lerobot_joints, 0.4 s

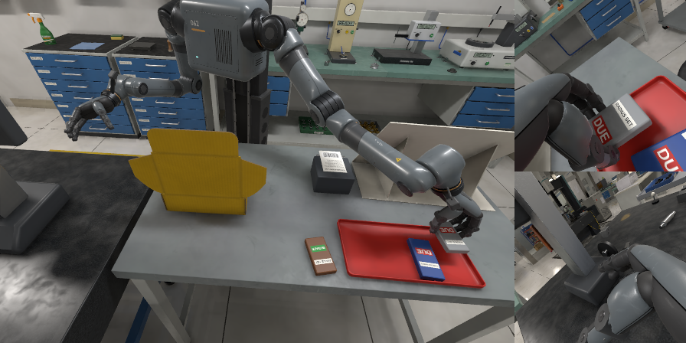R joints -18 7 -9 130 7 -40 74, 539 -205 160, 62 68 -39, 74 -67 -1, 96, tips 17 -13 122, 29 104 124, 6 107 125, -18 107 122. L joints 11 47 42 50 -7 -71 68, 291 863 58, 8 4 -100, 39 -92 0, 48, tips 17 -13 124, 26 -79 125, 6 -78 125, -15 -76 121. Torso joints 716. Base. Camera 871 578 584, -67 -34 -66, -48 88 3
{"right_j1.pos": -18.1, "right_j2.pos": 6.7, "right_j3.pos": -9.1, "right_j4.pos": 129.8, "right_j5.pos": 6.9, "right_j6.pos": -39.9, "right_j7.pos": 73.8, "right_grip.pos": 100, "right_thumb_x.pos": 17.0, "right_thumb_y.pos": -13.0, "right_thumb_z.pos": 121.8, "right_index_x.pos": 28.9, "right_index_y.pos": 104.5, "right_index_z.pos": 124.0, "right_middle_x.pos": 5.6, "right_middle_y.pos": 106.9, "right_middle_z.pos": 124.6, "right_ring_x.pos": -17.9, "right_ring_y.pos": 106.5, "right_ring_z.pos": 121.5, "left_j1.pos": 10.7, "left_j2.pos": 46.6, "left_j3.pos": 41.7, "left_j4.pos": 49.9, "left_j5.pos": -6.8, "left_j6.pos": -70.8, "left_j7.pos": 67.7, "left_grip.pos": 50, "left_thumb_x.pos": 17.1, "left_thumb_y.pos": -13.2, "left_thumb_z.pos": 123.6, "left_index_x.pos": 26.4, "left_index_y.pos": -78.6, "left_index_z.pos": 124.7, "left_middle_x.pos": 5.6, "left_middle_y.pos": -77.6, "left_middle_z.pos": 124.7, "left_ring_x.pos": -15.2, "left_ring_y.pos": -76.4, "left_ring_z.pos": 120.7, "t1.pos": 715.9, "forward.pos": 0.0, "left.pos": 0.0, "turn_left.pos": 0.0}

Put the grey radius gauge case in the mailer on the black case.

{"right_j1.pos": -18.1, "right_j2.pos": 6.6, "right_j3.pos": -9.1, "right_j4.pos": 129.8, "right_j5.pos": 6.8, "right_j6.pos": -39.9, "right_j7.pos": 73.8, "right_grip.pos": 100, "right_thumb_x.pos": 17.1, "right_thumb_y.pos": -13.0, "right_thumb_z.pos": 122.1, "right_index_x.pos": 28.6, "right_index_y.pos": 106.5, "right_index_z.pos": 123.9, "right_middle_x.pos": 5.6, "right_middle_y.pos": 106.9, "right_middle_z.pos": 124.6, "right_ring_x.pos": -18.0, "right_ring_y.pos": 106.7, "right_ring_z.pos": 121.5, "left_j1.pos": 5.3, "left_j2.pos": 41.2, "left_j3.pos": 43.7, "left_j4.pos": 68.8, "left_j5.pos": -4.7, "left_j6.pos": -80.5, "left_j7.pos": 62.0, "left_grip.pos": 35, "left_thumb_x.pos": 19.1, "left_thumb_y.pos": -41.1, "left_thumb_z.pos": 118.5, "left_index_x.pos": 25.5, "left_index_y.pos": -63.0, "left_index_z.pos": 121.8, "left_middle_x.pos": 5.6, "left_middle_y.pos": -68.1, "left_middle_z.pos": 122.7, "left_ring_x.pos": -15.2, "left_ring_y.pos": -72.8, "left_ring_z.pos": 120.1, "t1.pos": 716.1, "forward.pos": 0.0, "left.pos": 0.0, "turn_left.pos": 0.0}
